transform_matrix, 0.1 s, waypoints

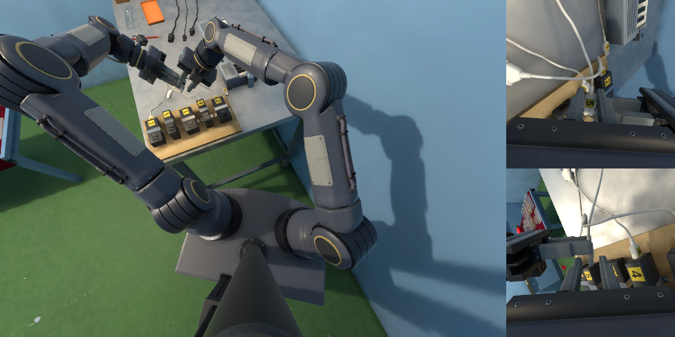R 468 343 116, -12 70 -71, 11 -70 -71, 26. L 488 372 102, 12 -70 -71, 13 -70 71, 19. Camera 28 13 571, 35 7 -93, 19 -98 0
right matrix: 0.987 0.115 -0.116 0.468 0.163 -0.699 0.696 0.343 -0.001 -0.706 -0.709 0.116; gripper: 0.026
left matrix: 0.984 0.132 0.117 0.488 0.177 -0.695 -0.697 0.372 -0.010 0.707 -0.707 0.102; gripper: 0.019

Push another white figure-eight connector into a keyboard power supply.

right matrix: 0.987 0.115 -0.115 0.465 0.163 -0.703 0.693 0.360 -0.001 -0.702 -0.712 0.100
left matrix: 0.983 0.139 0.122 0.488 0.184 -0.699 -0.691 0.372 -0.011 0.702 -0.712 0.102; gripper: 0.000
